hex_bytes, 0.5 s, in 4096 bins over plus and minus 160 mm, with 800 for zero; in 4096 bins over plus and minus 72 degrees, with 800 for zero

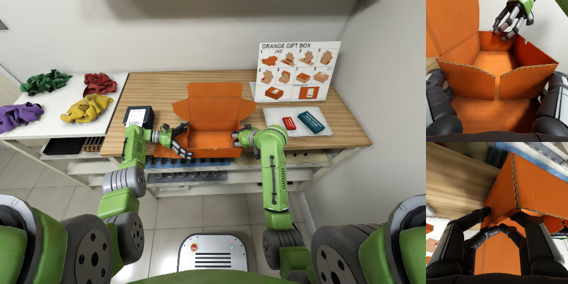R 116 616 447, -28 74 61, -90 2 -44, 12, tips 19 -17 146, 18 11 145, -18 10 147, -18 -2 140. L -94 652 448, 98 20 2, 2 0 -100, 126, tips 18 84 139, 18 -84 139, -18 -84 139, -18 85 139. Base. Head 0 56. Camera 1569, 0 83 56, 100 0 0

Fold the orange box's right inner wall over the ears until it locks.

6B381664B7F279F82FB5B7FF77F81180087081C8008938078007028488078037E78008008000008008767C78007297A28006DA793800961785800800800800800
